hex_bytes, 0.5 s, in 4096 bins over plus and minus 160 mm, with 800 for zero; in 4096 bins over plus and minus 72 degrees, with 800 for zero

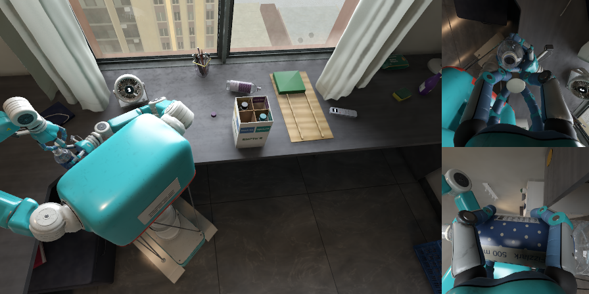R -616 979 464, -48 -9 -87, 57 72 -39, 75, tips 0 -48 123, 40 0 122, 0 40 122, -44 0 123. L -587 839 487, -1 100 7, -86 -4 50, 24, tips 0 18 122, 17 0 123, 0 -19 122, -19 0 122. Base. Camera 1930, 3 87 50, 100 -4 0

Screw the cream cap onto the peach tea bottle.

80080080080080080086180080080080080080080080080080080080C98284885772C6E47F4EDE800800800800800800800800800800800800800800800
